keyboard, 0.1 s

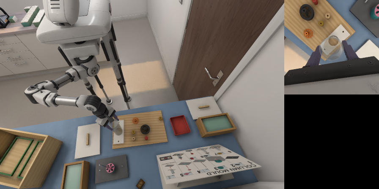R -218 766 290, 26 96 -13, -46 0 -89, 59. Base. Camera 932, -5 83 55, 100 5 0

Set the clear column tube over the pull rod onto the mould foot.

> r5 s1 x10
